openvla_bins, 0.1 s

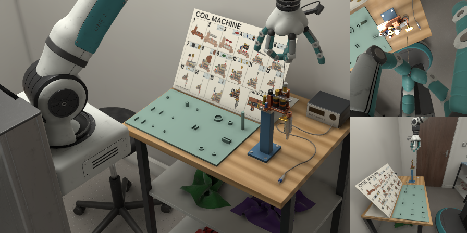R 290 -154 1507, 6 81 59, -48 54 -69, 3, tips 0 -9 132, 89 -29 145, 6 8 133, -6 7 132, -89 -29 145. Base. Camera 1162, -6 -80 -59

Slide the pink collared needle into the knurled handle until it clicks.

134 126 132 127 128 128 0 128 128 128 128 128 128 128 128 128 128 128 128 128 128 128 128 128 128
